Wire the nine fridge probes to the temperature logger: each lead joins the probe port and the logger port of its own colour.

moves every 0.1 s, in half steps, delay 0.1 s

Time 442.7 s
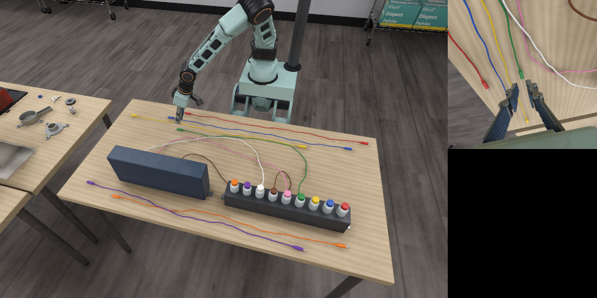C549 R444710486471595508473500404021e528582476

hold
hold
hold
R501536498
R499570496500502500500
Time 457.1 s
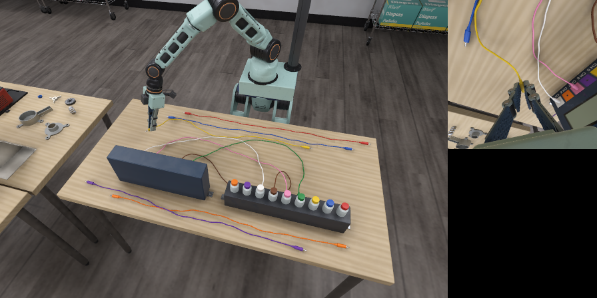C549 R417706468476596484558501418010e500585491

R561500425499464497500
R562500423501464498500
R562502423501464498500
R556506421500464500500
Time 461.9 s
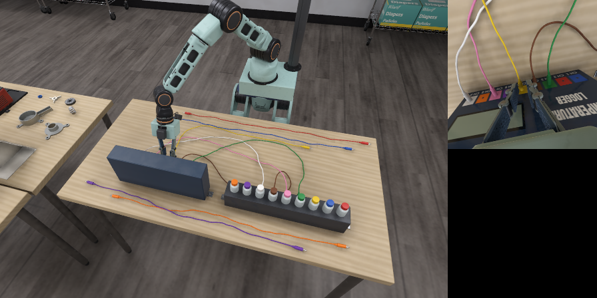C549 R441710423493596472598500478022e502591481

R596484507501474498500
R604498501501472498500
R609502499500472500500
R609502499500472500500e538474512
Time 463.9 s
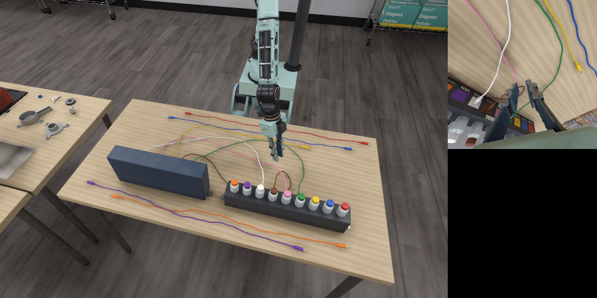C549 R556709425521595479569501573022e537570490

R596502541501472498500
R588502559501472498500
R578502571499472497500
R569502574498472499500
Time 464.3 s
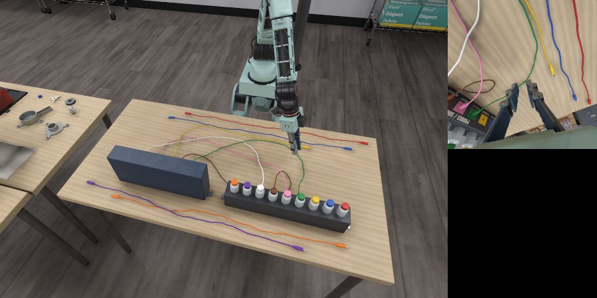C549 R576710435526595484552500585022e544569491

R562500570500472500500
R551500558501476498500
R537502543501482498500
R523502528503490499500
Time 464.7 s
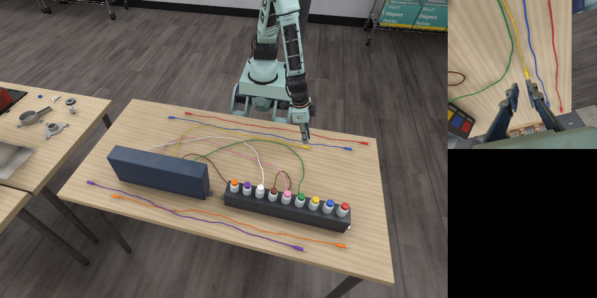C549 R588710449529595488535501594022e546567495

R511500512
hold
hold
hold
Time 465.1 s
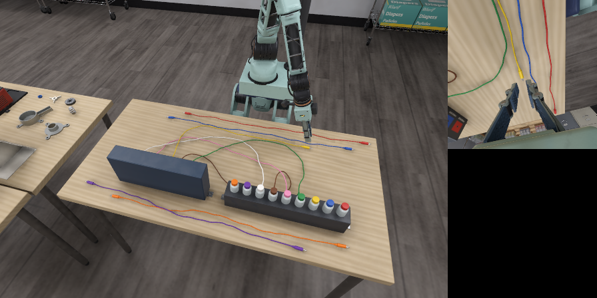C549 R590710452529595490532500595022e547567496

hold
R500538500
R498572499
R498568499500502500500
R500544500
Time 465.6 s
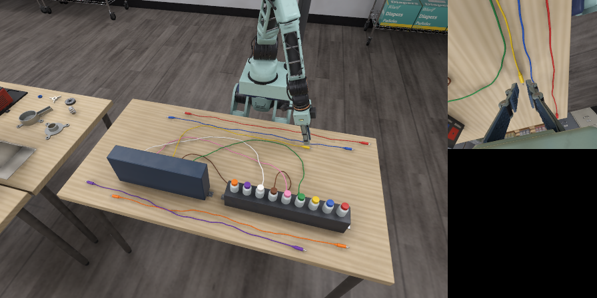C549 R590718452529595491532499595022e545572486

R499528502
R500518500
R500508500
hold
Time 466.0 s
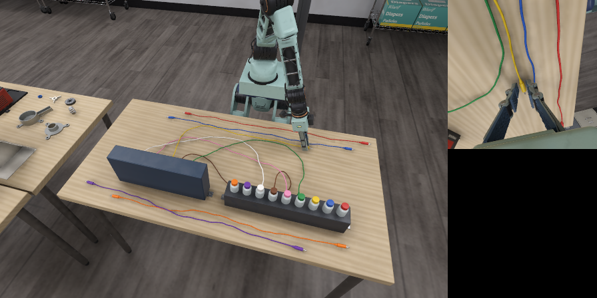C549 R590725452529595490533500594022e543577479

hold
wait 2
R500504500500500500490
R500504500500500500490
R500504500500500500490
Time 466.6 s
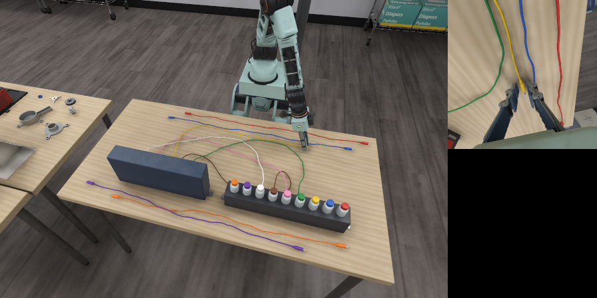C549 R590725452529595490533500594021e543577479

R501504498500500500487
hold
hold
hold
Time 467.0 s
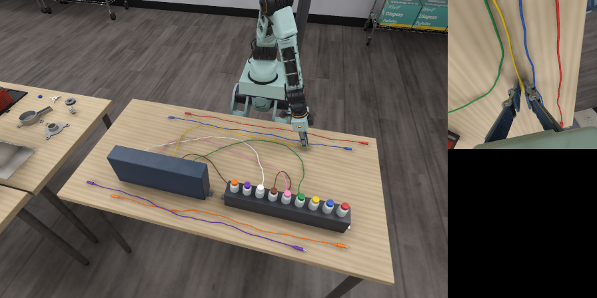C549 R590725452529595490533499595011e543577478

hold
R501494498500502500500
R501480498500508500500
R501462498500516500500
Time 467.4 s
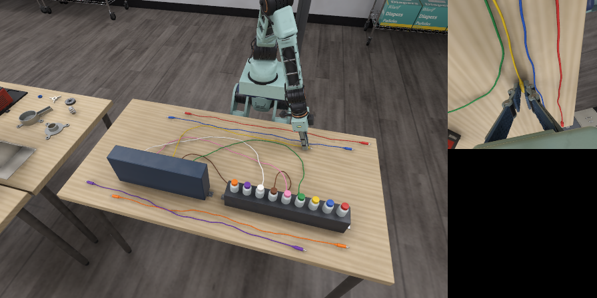C549 R590724452529595490534499594010e543577479

R499446496499524502500
R497442484499532502500
R498444468500536500500
R497454449500538500500
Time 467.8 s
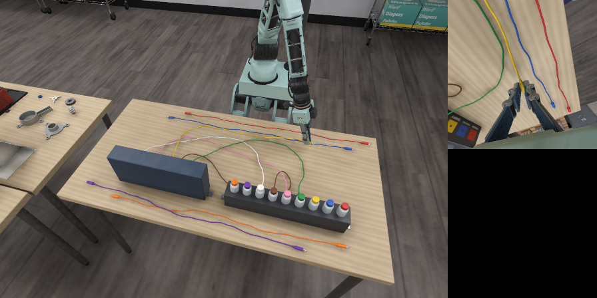C549 R590713449526595484552500585010e549569492

R496468438502538501500
R494482431502538501500
R493492431499538502500
R493498431499538502500
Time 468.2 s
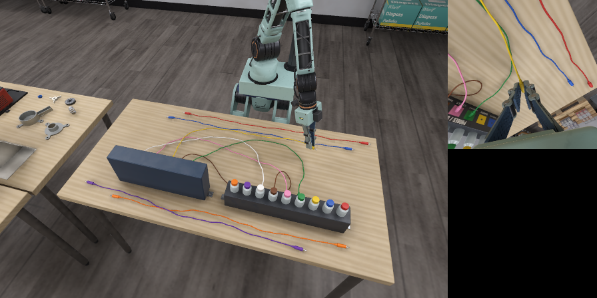C549 R589707435520595478575499567010e558567498

R495500429500536500500
R494500427500536500500
R493500429497538501500e554524481
R494500431497538501500
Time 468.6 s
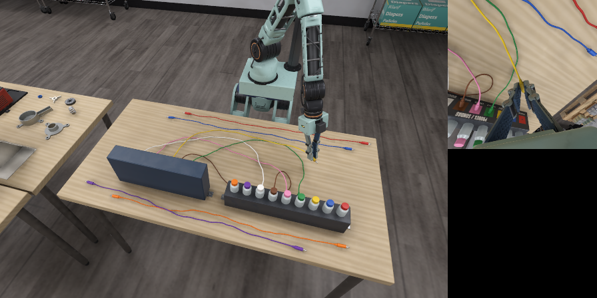C549 R587706419513596474590499543010e566571493

R495500429500538500500
R491504428500538500500
R491508430500538500500
R492514432500538500500
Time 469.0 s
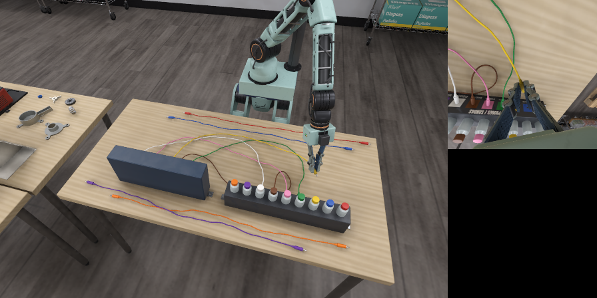C549 R586707404505596472599500516010e578578487

R489520434500538500500
R488526439497536501500
R489530448498534499500
R489530461498530499500
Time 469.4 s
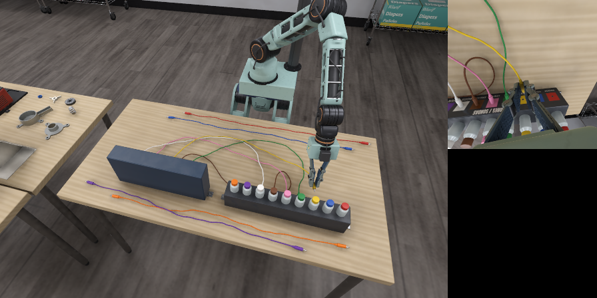C549 R584712390496596472599500487010e587589479

R490524472500522500500
R495514484500512500500
R498506493
hold
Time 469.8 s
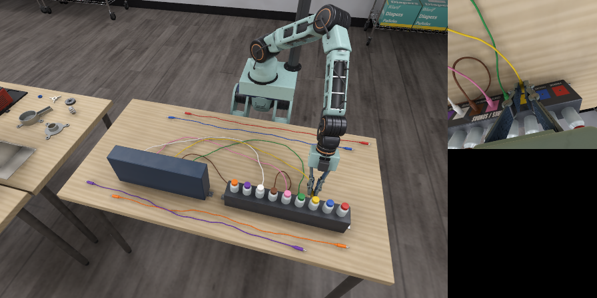C549 R582716385492596473596500473010e591597474

hold
hold
hold
R496498492500504500500
R494498486500506500500
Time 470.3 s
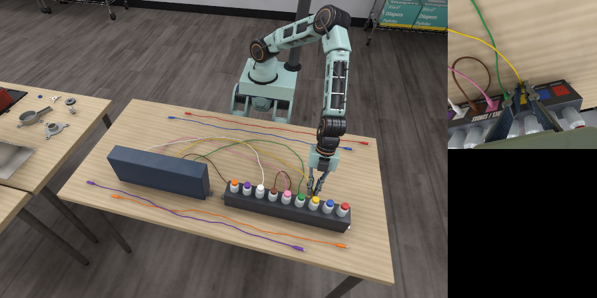C549 R582716385492596473596500473010e591597474

R495498484
R495500488
R497500491
R499500491
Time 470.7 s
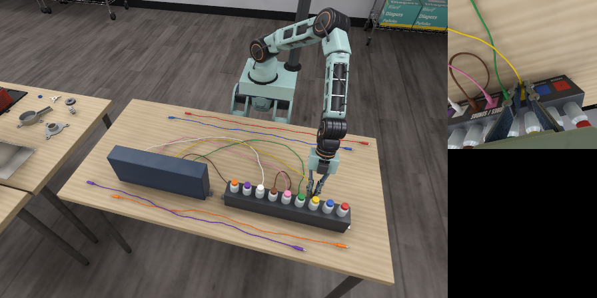C549 R581716381492596473596500471010e591599473

R498500493
hold
hold
R495500488
R494500479
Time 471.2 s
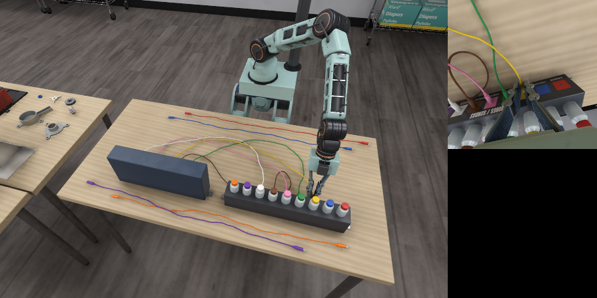C549 R581716381492596474596500471010e591599472

R492498472
R491498470496500501500
hold
hold
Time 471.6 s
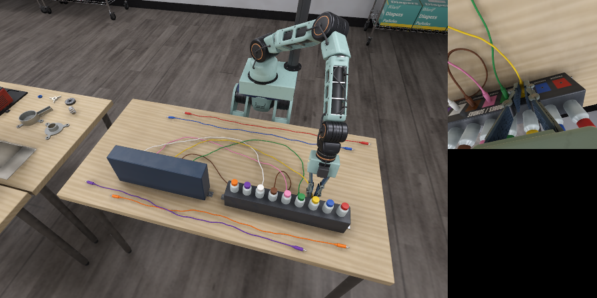C549 R580716379492597475596500471010e590602470

R497498491
R501498498e511496512
R499498502
R501498503
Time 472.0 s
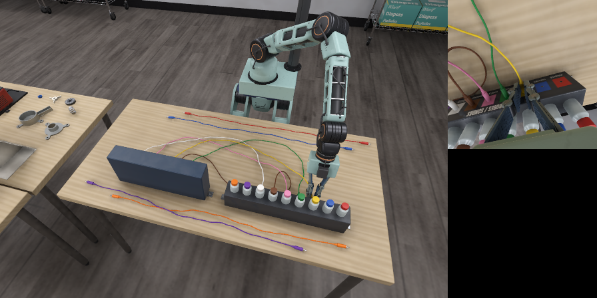C549 R580716378492596474596500471010e591601470

hold
hold
hold
R501498503500500500511
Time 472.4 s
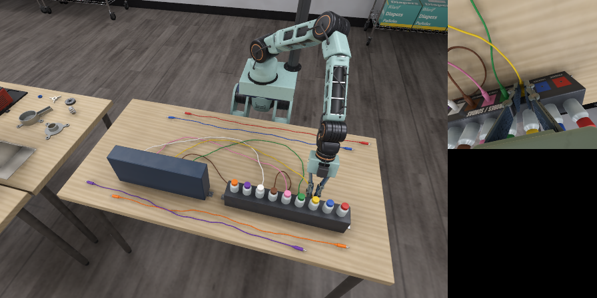C549 R580716378492596473596500471010e591601471

hold
hold
hold
R498490506500502500500
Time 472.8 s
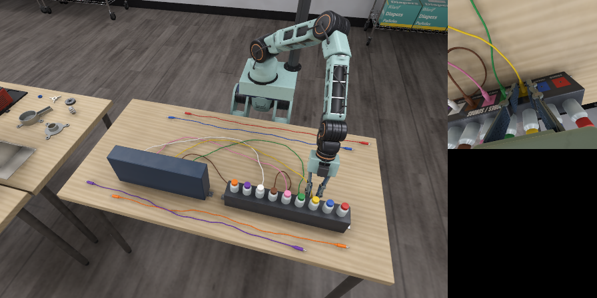C549 R580716379492596473596500471022e591601471

R500472513500504500500
R490458526500508500500
R465456544500514500500
R437466554500520500500
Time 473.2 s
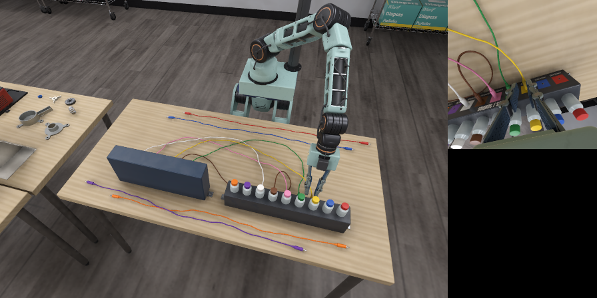C549 R578710383491596473594500467022e591597475

R417484556500522500500
R409498555502522501500
R406502552502522501500
R405502554499522502500e478478510
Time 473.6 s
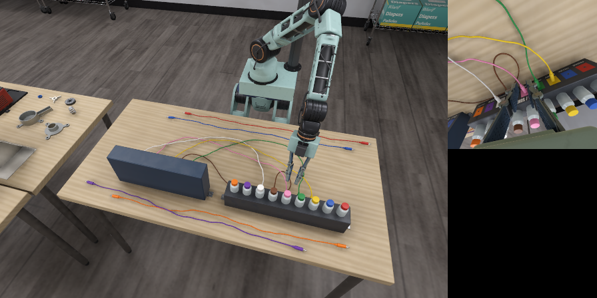C549 R561706395487596475588499452022e587587481

R405502554499522502500e478480510
R407502555502522501500e473482506
R403502553502522501500
R406502552499522502500
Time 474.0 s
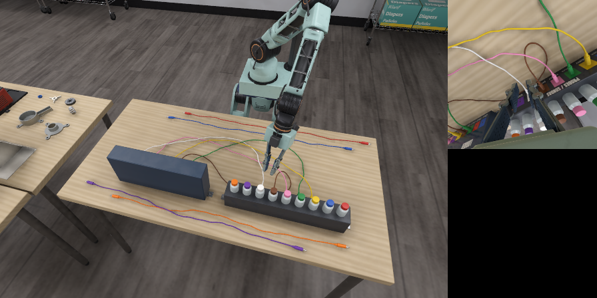C549 R540707407482596477579499438022e580582483

R407502555501522503500
R405502556502522501500
R407504555500520500500
R408502553499522502500
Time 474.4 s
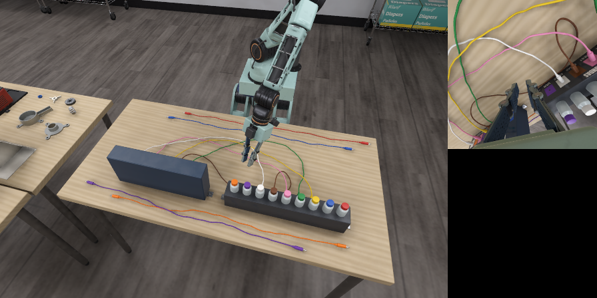C549 R519707419479596480567499426022e572578483

R408502553501522503500
R405502554502522501500
R405504556500522500500e455498490
R407502555499522502500
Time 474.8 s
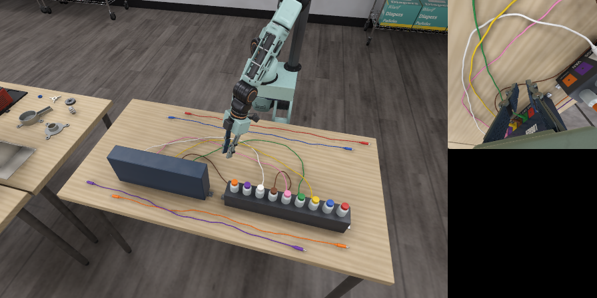C549 R499708431476596484554500416022e561576482

R407502555501522503500
R409502557502522501500
R411502562500522500500
R417502570499522502500
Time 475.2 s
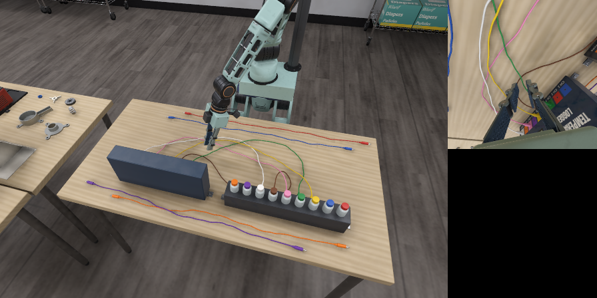C549 R479708443473596488540500408022e550576480

R425502577499522502500
R432502581501522503500
R434502588501522503500
R441502588500520500500
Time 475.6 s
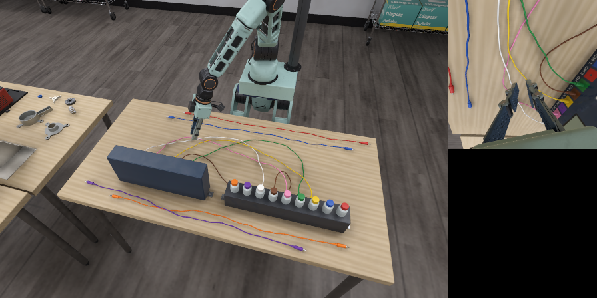C549 R463709460471595493524500403022e539575482

R439502592500522500500
R441502588502522501500
R438502590502522501500
R438502590499522502500e450508512
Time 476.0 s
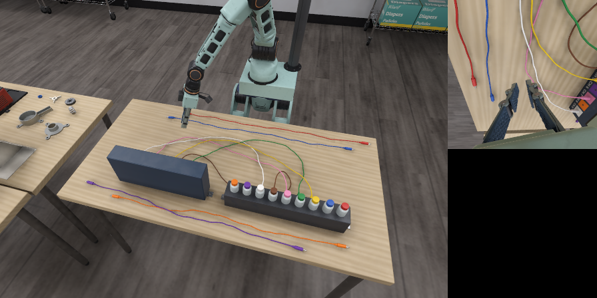C549 R449709480470595498508500400022e527575487

R440502590499522502500e452510512
R444502585502522501500e452512512
R448502580502522501500e455514509
R457502564501518503500e465512504
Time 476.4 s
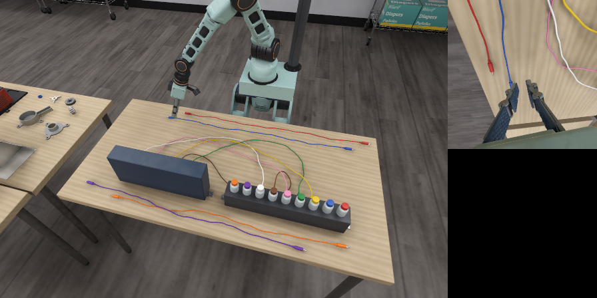C549 R436710499470595502491500400022e516576490

R468500547501514503500
R480500531500508500500
R492500512500504500500
hold
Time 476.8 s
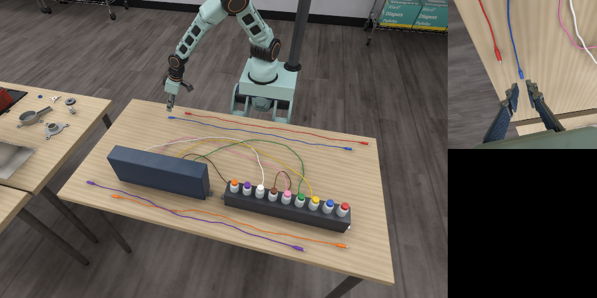C549 R430710509470595505482500402022e510579491

hold
R500500500
hold
hold
R498538499
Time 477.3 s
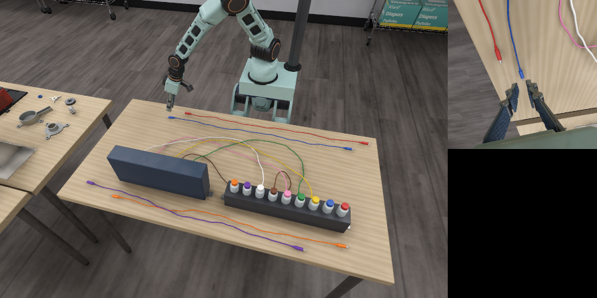C549 R431710509470595506482500402022e510579491

R497572497500502500500
R498572499
R500546500
R502526501
